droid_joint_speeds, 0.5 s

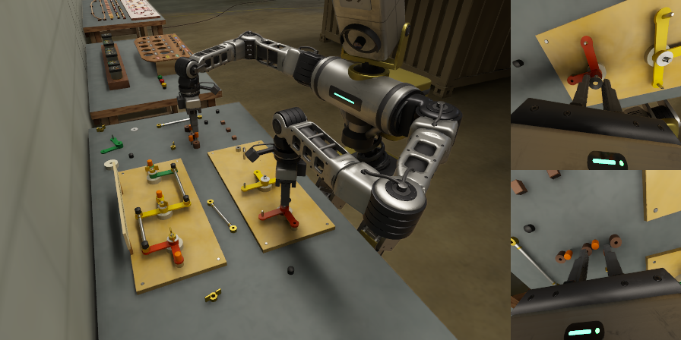R joints 109 84 -110 105 -89 88 -146, 375 -435 921, 0 0 -100, 23 97 0, 29. L joints 85 29 -82 121 -91 97 54, 332 62 934, 1 0 -100, -61 -79 0, 24. Torso joints 374. Base. Camera 738 610 1496, -41 -71 -58, -86 51 -1

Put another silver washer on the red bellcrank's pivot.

[0.00, 0.00, 0.00, 0.00, 0.00, 0.00, 0.00, 0.73, -0.02, -0.02, -0.02, -0.02, -0.03, -0.01, -0.01, 0.87, 0.000, 0.000, 0.000, 0.000]
